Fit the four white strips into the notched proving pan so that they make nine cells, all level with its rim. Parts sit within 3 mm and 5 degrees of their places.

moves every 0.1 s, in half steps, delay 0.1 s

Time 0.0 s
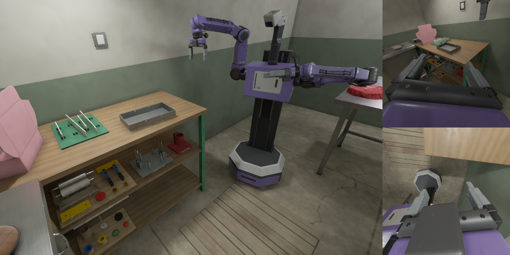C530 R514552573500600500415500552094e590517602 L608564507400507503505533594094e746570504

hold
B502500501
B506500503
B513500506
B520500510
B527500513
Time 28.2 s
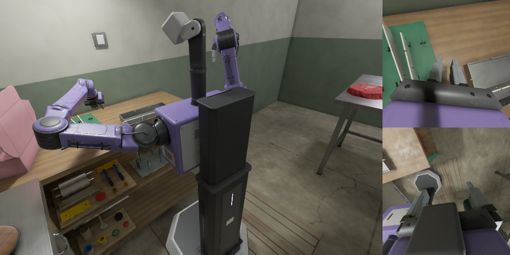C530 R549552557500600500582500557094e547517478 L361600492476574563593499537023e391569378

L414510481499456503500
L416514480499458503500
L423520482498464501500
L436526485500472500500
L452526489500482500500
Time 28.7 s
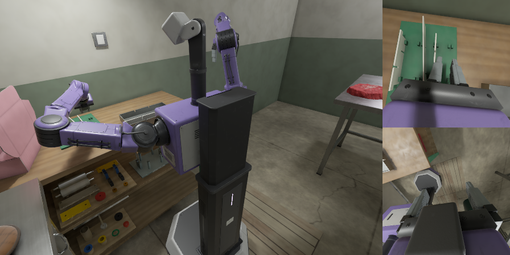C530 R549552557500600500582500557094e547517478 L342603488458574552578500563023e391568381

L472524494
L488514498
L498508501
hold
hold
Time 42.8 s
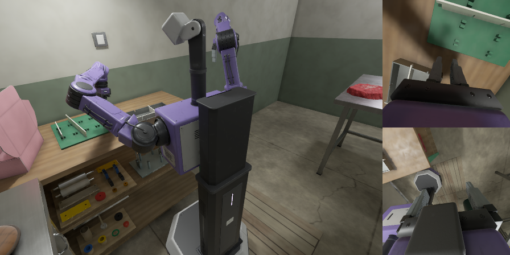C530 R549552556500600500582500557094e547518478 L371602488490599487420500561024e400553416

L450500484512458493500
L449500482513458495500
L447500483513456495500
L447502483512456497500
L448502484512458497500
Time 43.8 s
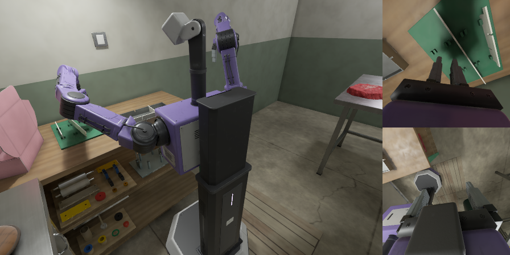C530 R549552556500600500582500557094e547518478 L346602480500600505400500496024e394560409

L446504483512456504500
L446504483512458504500
L445506482513458505500
L445508482513458505500
L445508482514458507500
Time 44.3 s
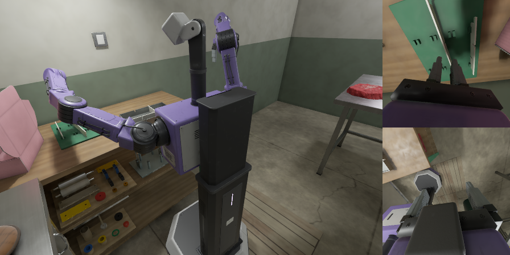C530 R549552557500600500582500557094e547518478 L332603475494599514407500463024e392563407

L445508482511458506500
L446512479511460506500
L449516480509468507500
L453522480507478506500
L463524485503488503500
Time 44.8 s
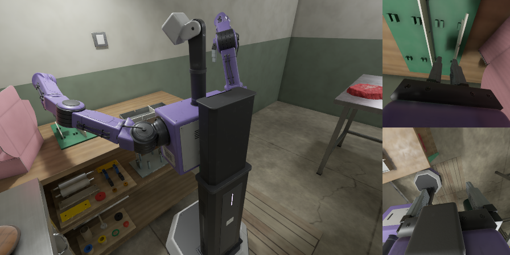C530 R549552556500600500582500557094e547518478 L318605470484597520423500436024e391566407

L478522489501494502500
L491514495
hold
hold
hold
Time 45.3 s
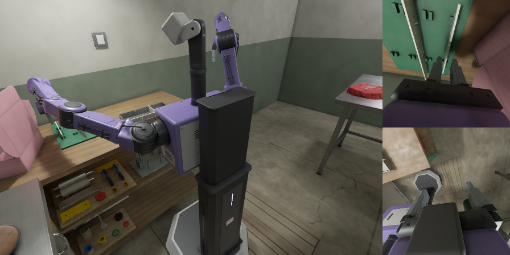C530 R549552556500600500582500557094e547518478 L314608469483597520425500434024e391568408

hold
L506506498
L506510498
L506516498
L504522498
L504528498
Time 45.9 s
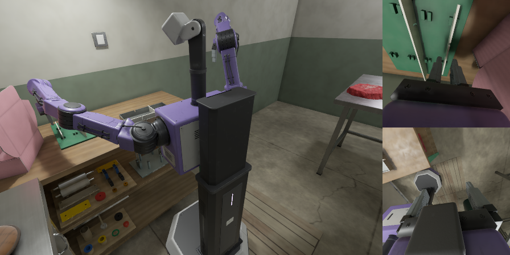C530 R549552556500600500582500557094e547518478 L314610469483597520425500434024e391569408

L504530498
L506532498
L506532500
L506532500
L504530500
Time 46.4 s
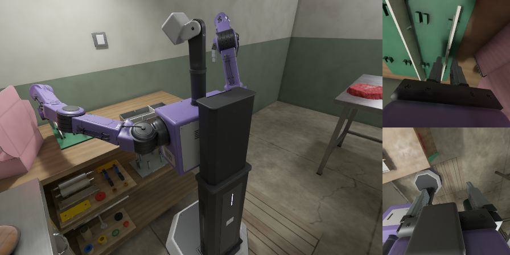C530 R549552556500600500582500557094e547518478 L314617469483597519425500434024e390572406

L504524500
L506516500
hold
hold
L506502500
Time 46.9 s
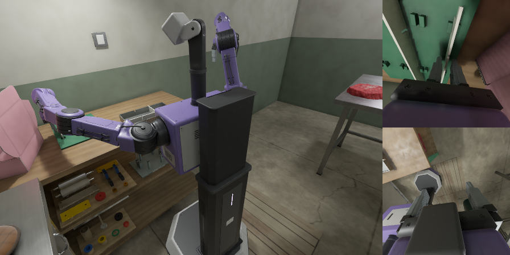C530 R549552556500600500582500557094e547518478 L314621469483597520425500434024e389573405

L504502500500500500476
hold
hold
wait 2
L506498500
L506494500
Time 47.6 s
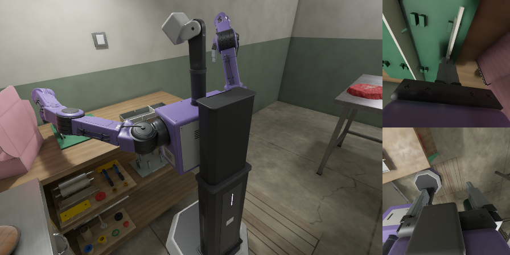C530 R549552557500600500582500557094e547518478 L313621469483597520425500434003e389573405

L506486500
L506478500
L506468500
L506458500
L508452499
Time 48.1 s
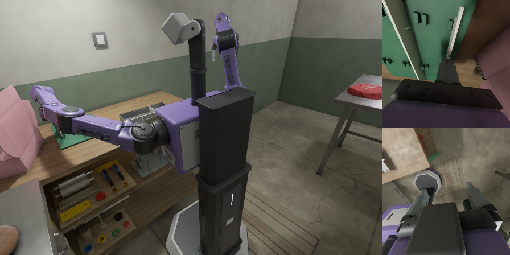C530 R549552557500600500582500557094e547518478 L313616469483597520425500434003e390571406

L508452499
L508462499
L506474498
L506488500
hold
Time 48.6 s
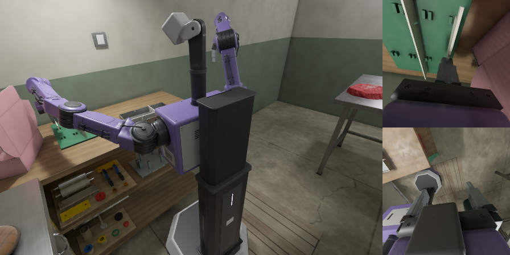C530 R549552557500600500582500557094e547518478 L314607468483597520425500434003e391568409

L506500500
hold
hold
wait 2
L513494501500504500500
L521484504500508500500
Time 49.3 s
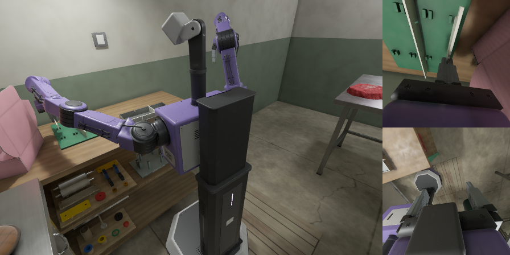C530 R549552557500600500582500557094e547518478 L314606469483597520425500434003e391567409

L533474508500518500500
L542472513500528500500
L550476516500538500500
L553482519500542500500
L555486518500544500500
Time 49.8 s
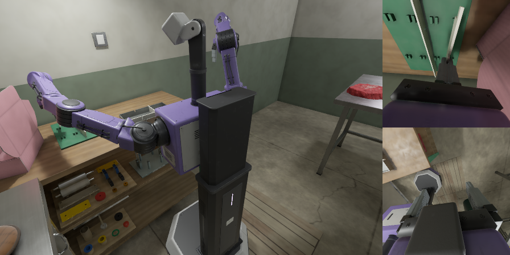C530 R549552557500600500582500557094e547518478 L322600472487596523412500453003e392564405

L555488518499544498500
L555490518500546500500
L555492518500546500500
L554494517500546500500
L554494517499544498500
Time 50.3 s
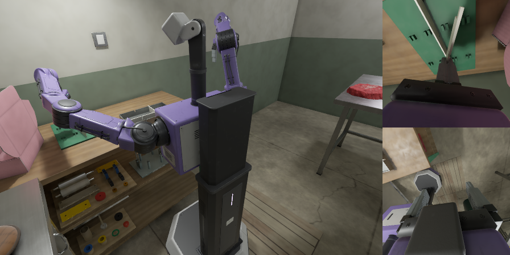C530 R549552557500600500582500557094e547518478 L334598476496596526401499487003e392563401

L557496518499544498500
L557498518500544500500
L557498518500546500500
L556498516500546500500
L554498517500546500500
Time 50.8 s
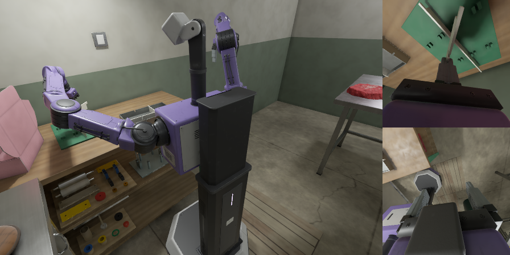C530 R549552557500600500582500557094e547518478 L345597479505597526402500520003e392562400

L554498517500544500500
L555498518500544500500
L557498518499544498500
L554500517500544500500
L554500515500544500500
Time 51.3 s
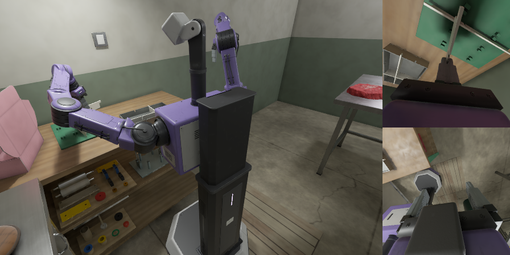C530 R549552557500600500582500557094e547518478 L358596483514597522417500556003e392561402

L554502517500546500500
L554502517500546500500
L554502517500544500500
L554502515500544500500
L554502515500544500500
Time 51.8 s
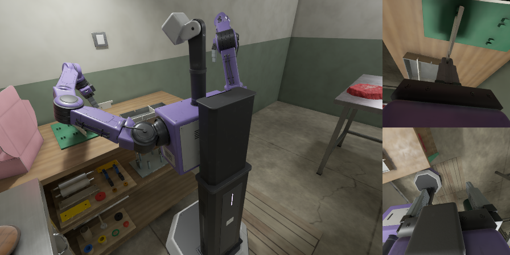C530 R549552557500600500582500557094e547518478 L369596487520597516439499579003e393559405

L554504517499546498500
L553504517499544498500
L552504516500544500500
L552504516500544500500
L554504515500544500500
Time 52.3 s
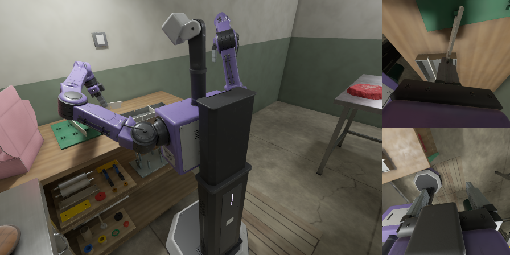C530 R549552557500600500582500557094e547518478 L382597490525597507475499597003e395558410

L554504515500544500500
L552506516500546500500
L550506516500546500500
L549506514500544500500
L551506514500544500500
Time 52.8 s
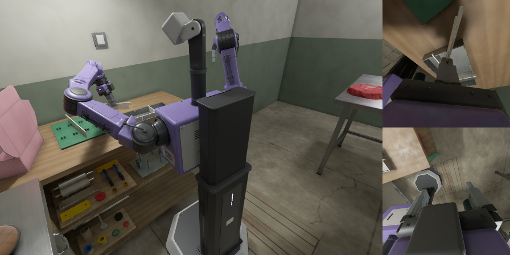C530 R549552557500600500582500557094e547518478 L392597493526597498507500600003e398556416

L551508514500544500500
L550510516500544500500
L550510516500544500500
L550510516500544500500
L549512514500544500500
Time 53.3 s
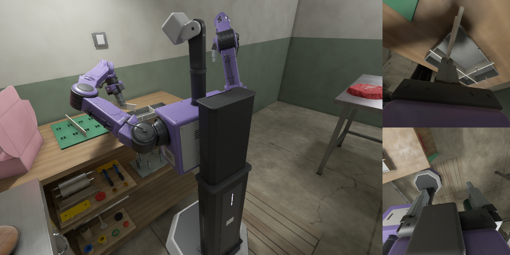C530 R549552557500600500582500557094e547518478 L403599497524597489542500591003e402554422

L547514515500544500500
L547514515500544500500
L548518517500544500500
L548522517500542500500
L544528517502534499500
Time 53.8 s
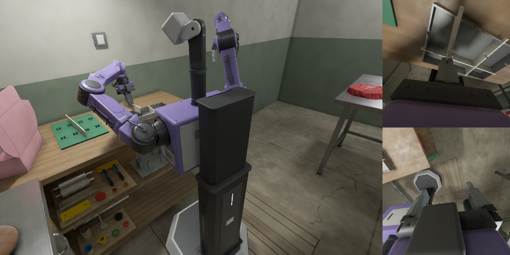C530 R549552557500600500582500557094e547518478 L415603500518597481573500568003e406554429

L538530515502524499500
L529526512
L520520507
L510512504500500500500
hold
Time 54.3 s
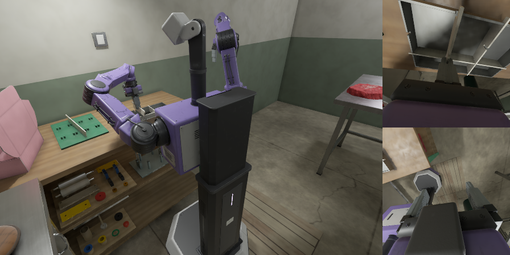C530 R549552557500600500582500557094e547518478 L421608502516597480580499560003e407556432

hold
L501502502
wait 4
L501504502
L501506502
L501510502498502501500
L501514502
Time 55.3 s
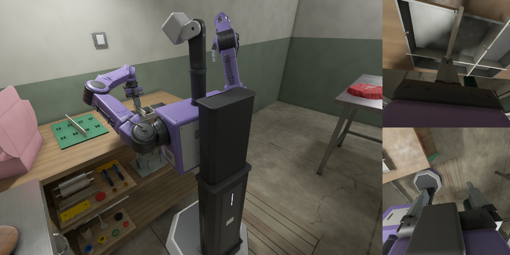C530 R549552557500600500582500557094e547518478 L421609502516597480580499560003e407556432

L502520504
L502526504
L501528502
L501528502
L501526502
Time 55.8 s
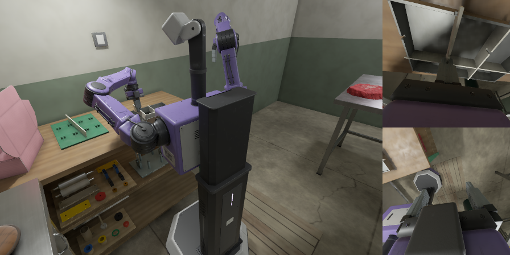C530 R549552557500600500582500557094e547518478 L421614502516596479581500559003e406558433

L501526502
L501524502
L501522502
L501522502
L503520501
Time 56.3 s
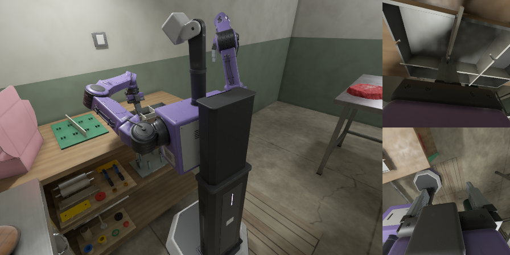C530 R549552557500600500582500557094e547518478 L421619502516596479580500559003e405561433

L501518502501500502500
L501512502
hold
hold
hold
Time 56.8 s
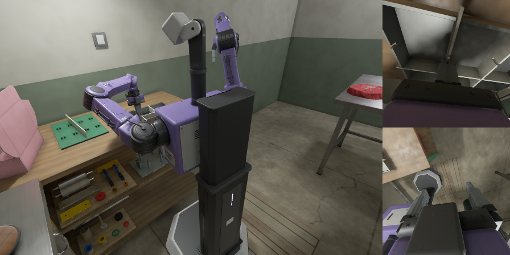C530 R549552557500600500582500557094e547518478 L421622502516597479580500560003e404562433

hold
hold
hold
hold
L501502502500500500516
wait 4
L501498502
L501488502
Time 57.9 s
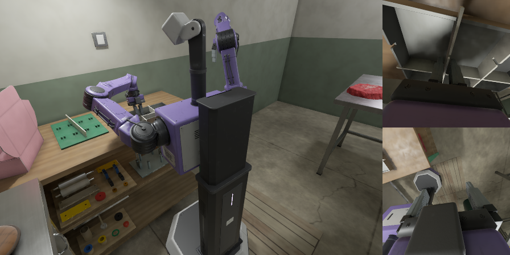C530 R549552557500600500582500557094e547518478 L421622502516597479580500559019e404562433

L501474502
L489458500502500504504
L472446496507498506500
L443442489513496512500
L417446482522494517500
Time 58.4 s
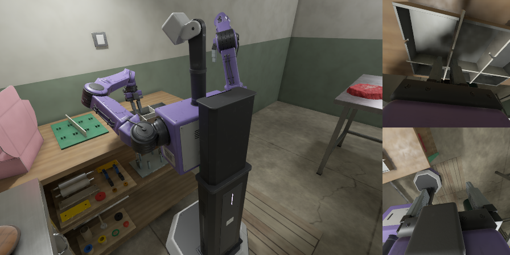C530 R550552557500600500582500557094e547518478 L416612501512598483580500560023e404557429

L394456479529494523500
L382466477532494526500
L378476477532492526500
L377480475530492526500
L375484475531492528500
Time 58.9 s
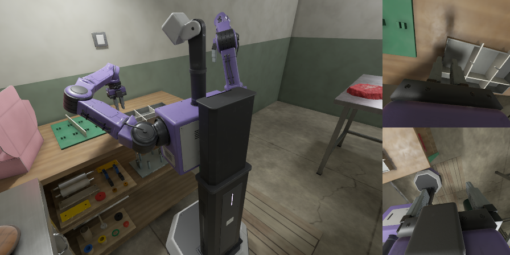C530 R549552557500600500582500557094e547518478 L389604496494599508576500565023e397555410

L375486474531492528500
L375488474531492528500
L374492472529492529500
L374496472530492531500
L375498474530492531500
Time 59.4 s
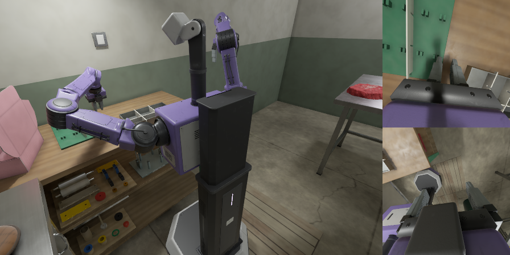C530 R549552556500600500582500557094e547518478 L360601489471591530572500569023e392561392

L379502474529492529500
L384508474527492528500
L400516476523494525500
L421524481517496519500
L445524486510496513500
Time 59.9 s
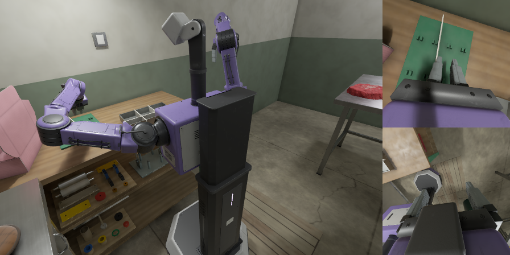C530 R549552556500600500582500557094e547518478 L333604483451575545568500573023e390570381

L469522493505498507500
L486516497
hold
hold
hold
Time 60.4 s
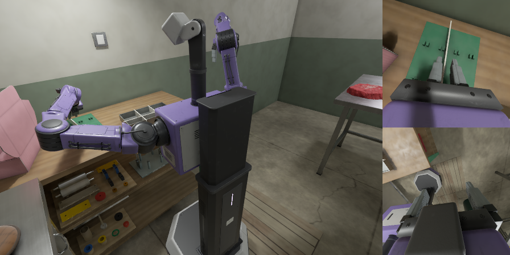C530 R549552557500600500582500557094e547518478 L330606482450573546568500574023e390572380

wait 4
L502504504
L500508504
L495516509
L494522511
L494528511
L493530509
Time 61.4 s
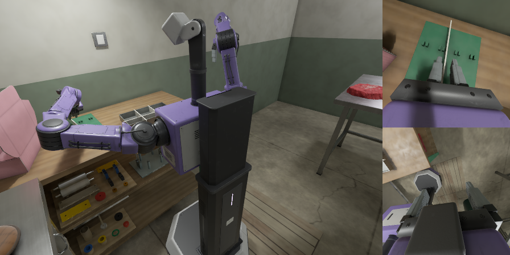C530 R549552557500600500582500557094e547518478 L329609483450573546568500574023e389572382

L496532506
L500532504
L503532501
L504530500
L503522501
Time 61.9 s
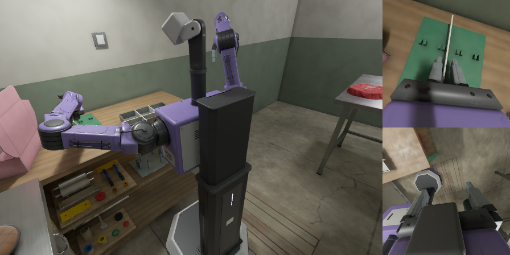C530 R549552557500600500582500557094e547518478 L328616484450573546568500574023e389574383

L503516501
hold
hold
hold
L503502501500500500477
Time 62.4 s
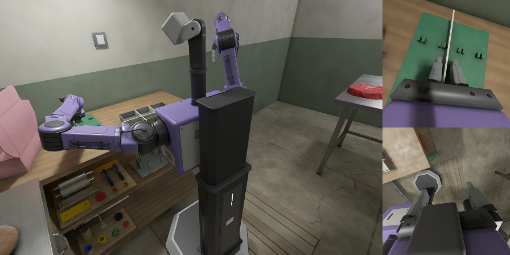C530 R549552557500600500582500557094e547518478 L328618484450573546568500574023e389575383

hold
hold
hold
L504500500
L504496500
L503490501
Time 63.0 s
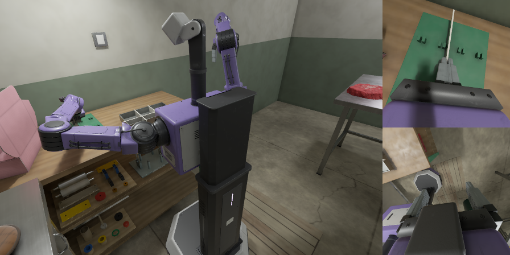C530 R549552557500600500582500557094e547518478 L328618484450573546568500574003e389575383

L503482501
L503472503
L505462502
L503454503
L503450501
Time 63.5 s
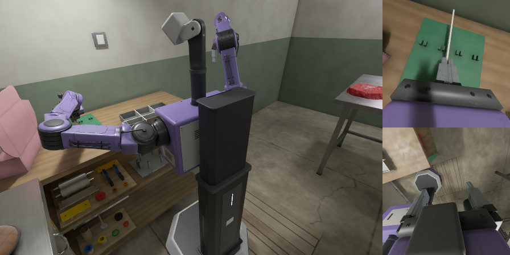C530 R549552557500600500582500557094e547518478 L328611484450573546568500574003e389573383

L503454501
L503466501
L503480501
hold
hold
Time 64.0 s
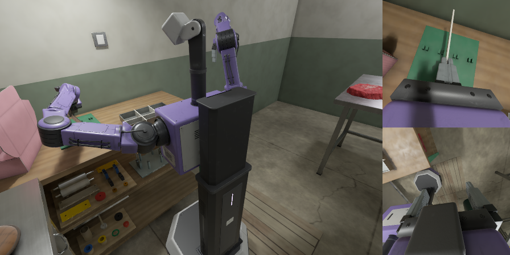C530 R549552557500600500582500557094e547518478 L328604484450573546568500574003e390570383

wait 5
L512492504500504500500
L523480508500508500500
L541468516500518500500
L557464524500528500500
L573466531500538500500
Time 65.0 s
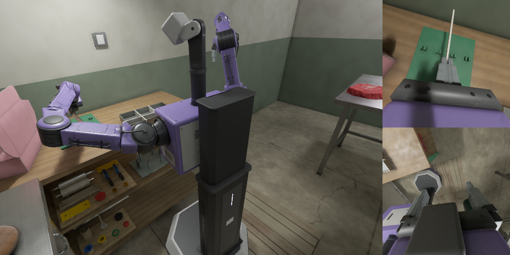C530 R549552557500600500582500557094e547518478 L334599486455573551575500567003e390570383

L583476533500542500500
L587482533500544500500
L590486534500546500500
L590490534499546498500
L590492534499546498500
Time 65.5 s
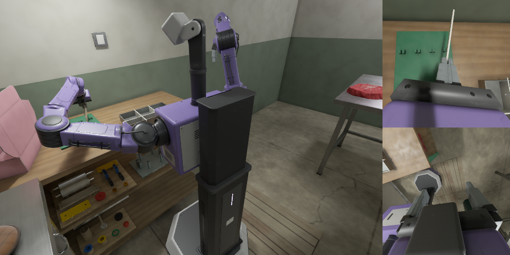C530 R549552556500600500582500557094e547518478 L351595493472573562591501541003e390569382

L592494534499546498500
L591496532500546500500e496516500
L591500532500544500500
L591502532500544500500
L593502531502544499500
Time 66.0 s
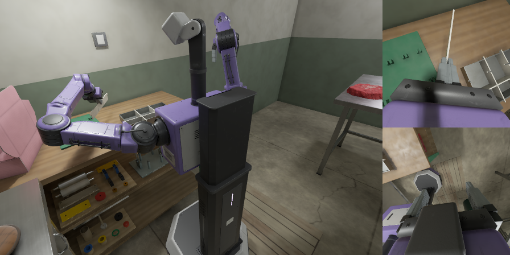C530 R549552556500600500582500557094e547517478 L371594500496573568600500506003e390569385

L592504529499546498500
L589504528499546498500
L589506528499546498500
L589508528500544500500
L591508527502544499500
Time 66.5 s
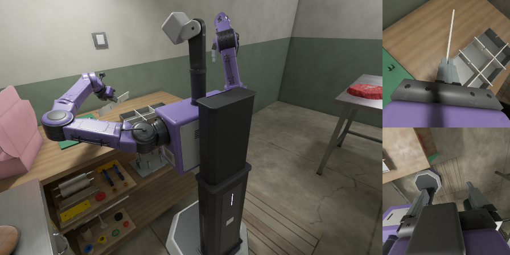C530 R549552557500600500582500557094e547517478 L393595508523574564594500467003e389568392

L591512527500544500500
L589512526500546500500
L586516525500544500500
L586518525500544500500
L583524524500542500500
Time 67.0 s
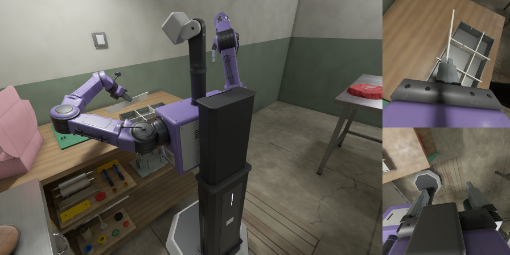C530 R549552557500600500582500557094e547517478 L411597513541574553579500439003e390568404

L579528524500540500500
L569534519500532500500
L554536517500522500500
L535530512500512500500
L520522507
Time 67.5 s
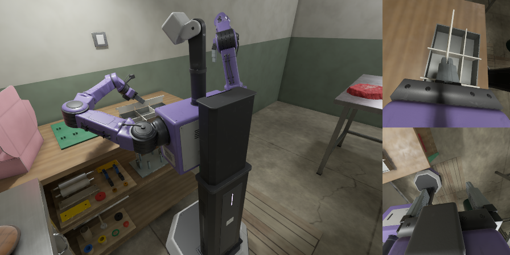C530 R549552557500600500582500557094e547517478 L427604517554574541561500420003e392570414

L510512503
L504508500
hold
hold
hold
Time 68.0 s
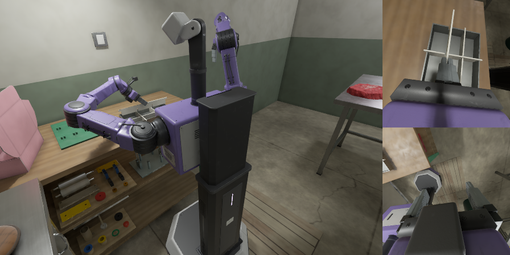C530 R549552557500600500582500557094e547517478 L428606518554574540560500420003e392571415

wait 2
L501504502
L501506502
L502510504502500499500
L502514504
L501520502
L501524502
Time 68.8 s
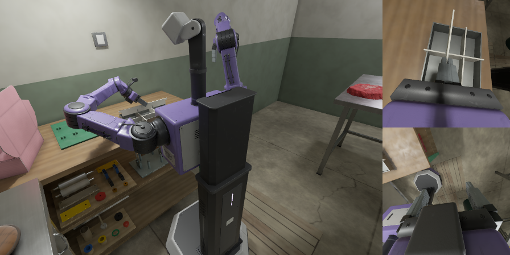C530 R549552557500600500582500557094e547517478 L428608518555573541560500420003e392572415

L503528501
L503530501
L503528501
L503526501
L503524501
